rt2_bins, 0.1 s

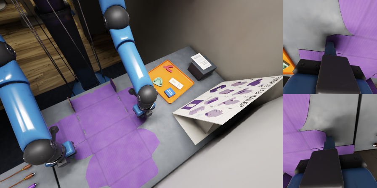R 603 -214 13, 0 0 -100, 1 -100 0, 0. L 600 161 15, 0 0 -100, 1 -100 0, 0. Base. Camera 764 -6 678, -36 30 -88, 52 85 8

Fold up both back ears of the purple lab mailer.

0 128 128 132 128 128 128 255 128 128 128 128 128 128 255 128 128 128
